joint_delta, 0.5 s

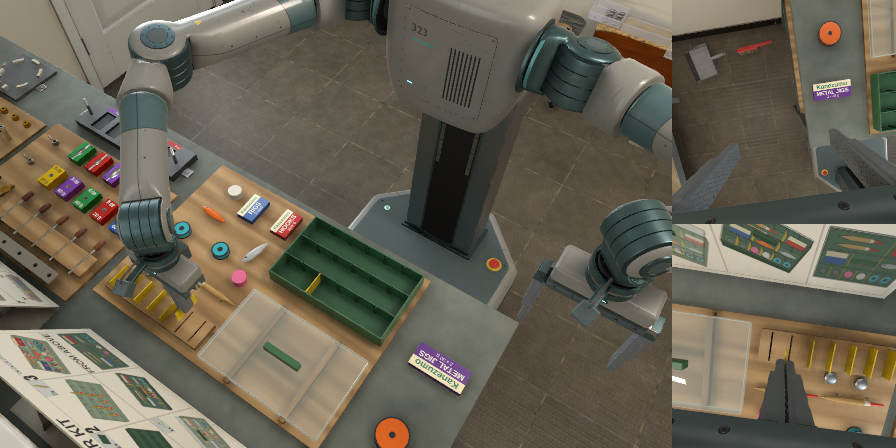R joints 94 25 -101 70 -83 82 -136, 739 -179 87, 0 0 -100, 1 -100 0, 1. L joints 105 70 -83 113 -77 107 -134, 494 422 258, 0 0 -100, 0 -100 0, 128. Torso joints 652. Base. Camera 975 352 1053, -46 -34 -82, -57 82 -1

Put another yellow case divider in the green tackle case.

R533521498737494494712499 L500500500499500500500500 B500500500
